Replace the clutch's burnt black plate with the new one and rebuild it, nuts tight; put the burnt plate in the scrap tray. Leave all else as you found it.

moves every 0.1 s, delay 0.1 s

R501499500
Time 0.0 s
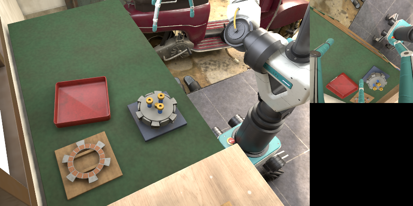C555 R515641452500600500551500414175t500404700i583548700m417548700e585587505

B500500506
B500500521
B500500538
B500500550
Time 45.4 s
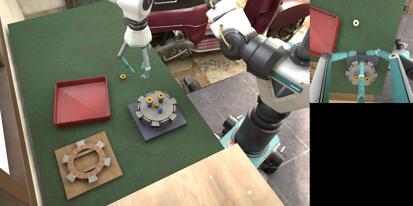C555 R493666397499600501600501495035t500476699i520512700m480512699e529588477

R544501453499512499500
R534505464499510500500
R523507477498508500500
R512505489
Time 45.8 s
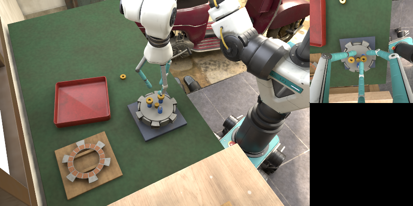C555 R507667381499600501598501481035t500476699i520512700m480512699e530578465

hold
hold
hold
R501505500
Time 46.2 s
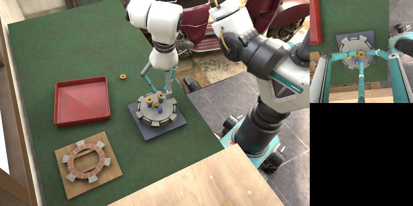C555 R509668380500600500598500479035t500476699i520512700m480512699e530578465

R501512500
R501515500
R501514500
hold
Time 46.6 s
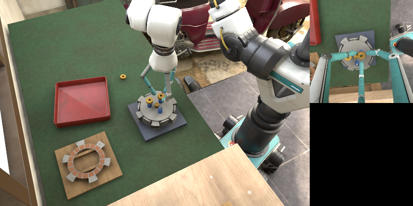C555 R508671380500600500598500479035t500476699i520512700m480512699e529579465

hold
R501500500500500500500
Rt500503500i497498500m502499500
Rt500508500i493496500m507496500
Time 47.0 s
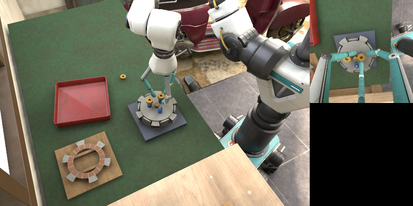C555 R508674380500600500598500479034t500476699i520512700m480512699e528579465

Rt500501500i498499500m501499500
Rt500509497i488493496m512493496
Rt500502500i498499500m501499500
Rt500503501i501500501m502498501
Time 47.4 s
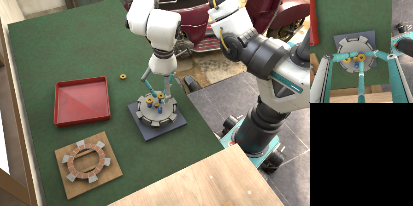C555 R508674380500600500598500479020t500483698i514508699m486508698e528579465

Rt500505499i490494497m509495498
Rt500519492i474485487m525486488
Rt500527488i464479481m535481482
Rm535481481
hold
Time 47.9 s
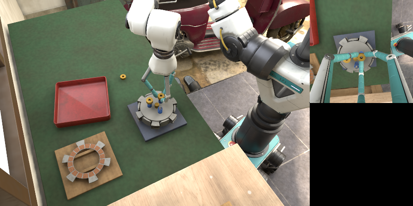C555 R508674380500600500598500479017t500485698i513508698m487507699e528579465

Rt500526489i465478481m536481481
Ri464478480m537480480
Rt500527488i463478480
Ri463477479m538480479
Rt500528488i462477479m539480479
Rt500528488i462476478m539479478
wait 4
R502497499
Rm540480478
hold
hold
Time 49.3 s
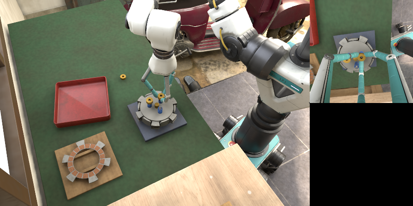C555 R508674380500600500598500479017t500486697i513508698m487508698e528579465

R502497499500492500500
R502497500500485500500
R502497500500479500500
R502497500500477500500
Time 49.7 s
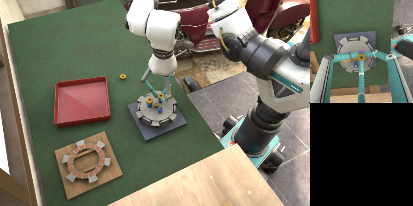C555 R508674380500600500599500489017t500486697i513507698m488508698e527581465

R502497500500477500500
R502497500500478501500
R502497500500479501500
R502497499500480501500
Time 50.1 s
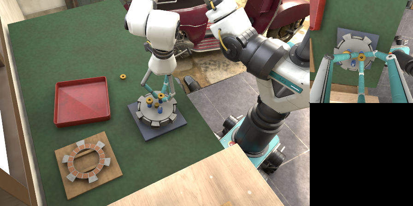C555 R508674380500600500599500512017t500486697i512508698m487507698e524583466

R502497499500480500500m542482477
R502497499500480500500i464473478m543484477
R502498500500480500500t500524490i468473481m538487481
R502498500500480500500t500518494i476476487m531493487
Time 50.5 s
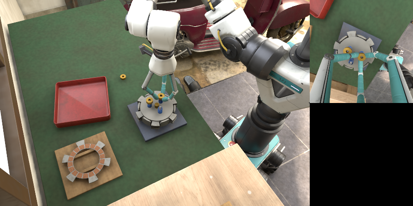C555 R508674380500600500592500538017t500486697i510512698m486504698e521587467

R502497500500480500500t500521492i474472484m536493484
R502497500500480500500t500524490i470469480m540492481
R502498501500480500500t500528488i467465477m544491478
R502498501500480500500i468464477
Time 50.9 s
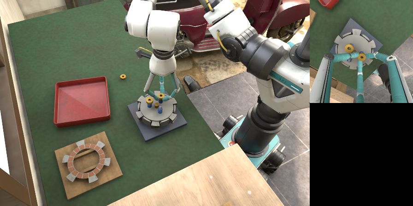C555 R509674380500600500581500559017t500485697i509513698m487505698e519589468

R501498500500486500500i471463478
Ri471461477m541492480
Ri472460478m540494481
hold
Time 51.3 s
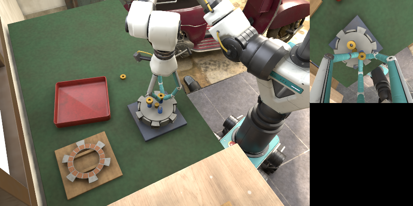C555 R509674379501600500571500570015t500485697i509513698m489503697e518591468

R499498502500500501500i473458477m539495481
hold
Ri474456477m539496482
R499498501500497500500
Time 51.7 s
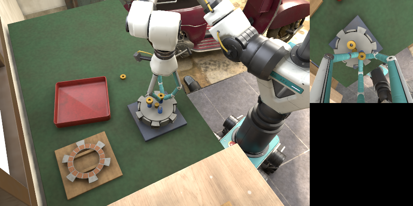C555 R509674379500600500571500571015t500485697i509513698m489504697e518591468

R499498501500492500500t499529487i475455476m539497482e494508501
R499498501500487500500t499530487i475454476m539498483
R499498502500484501500
R499498502500483501500t499530487i476452476m538500483
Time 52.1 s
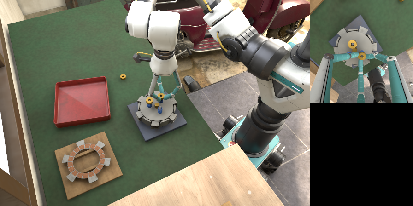C555 R509674379501600500562500579015t500486697i508514698m489504697e517593468

R499498502500483501500
R499498502501486501500
Rt499529488m539501483
R498498501
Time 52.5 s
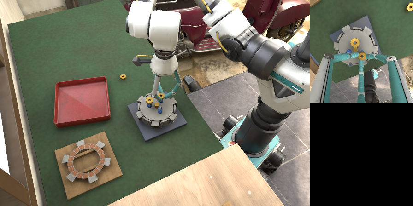C555 R509674379500600500548500588015t500486697i509513698m491506697e516594469

R498498501500499500500
Rt499529488i473459477m517471486
Rt500530488i465503487m500478498
R504496506t500495505i511532514m464506519
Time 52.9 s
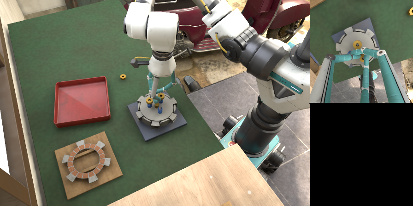C555 R508674378500600499547501588027t500493695i501472686m523492681e516594468

R504492506t500493506m467514518
R504490507t500491505m472513512
Rt500495503i502516504m476512510
Rt500499501i498506501m482511507
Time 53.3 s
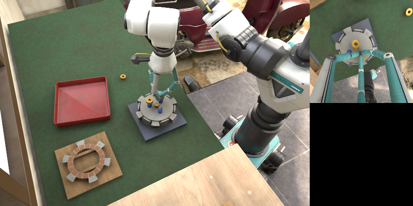C555 R508671380500600499547501588011t500483702i514501699m496502696e516594469

Rt500501500i497506501m484509506
R502499499500500500500t500502499i496507501m484510506
Rt500503498i496506500m483510506
Rt500503498m482510506
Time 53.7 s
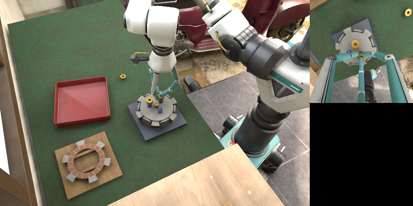C555 R507671379500600499546501589011t500485701i511508700m494504698e516594469

Rm481510506
Ri498500499m480510506
R504499500i499499499m479510506
R504495500i499498499m478510506
R505492500501500499500i500498500m478511506
Ri501498500m481509504
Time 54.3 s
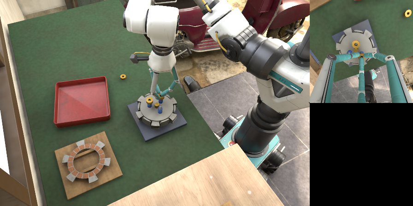C555 R507670379500600499546501589012t500487700i509509699m490507700e517593468

Rm506497498
R501498500i501499500m515492496
Rm515492496
hold
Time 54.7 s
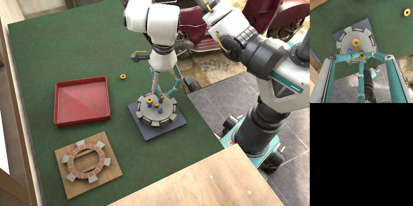C555 R508669379500600500546500589016t500487700i510506699m483509701e517593468

Rm504498499
hold
Rm501500500
R501500500
hold
